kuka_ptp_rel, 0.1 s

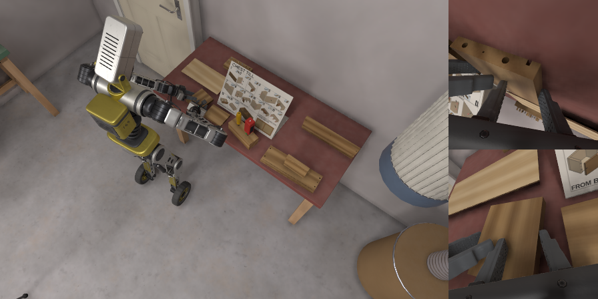R joints 26 58 -83 118 -26 -49 -68, 393 -184 25, 79 20 -58, 3 -96 -29, 47. L joints 40 18 -86 93 5 -35 -112, 418 -105 25, 51 -63 -58, 60 75 -29, 47. Torso joints 475. Base. Camera -444 -862 1580, 37 23 -90, 50 -86 -2

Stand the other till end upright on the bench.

R: PTP_REL {A1 0.08, A2 0.01, A3 0.00, A4 0.22, A5 0.17, A6 -0.19, A7 -0.17}
R: GRIP(45.0)
L: PTP_REL {A1 0.07, A2 -0.12, A3 0.00, A4 0.10, A5 0.04, A6 -0.23, A7 0.01}
L: GRIP(44.8)
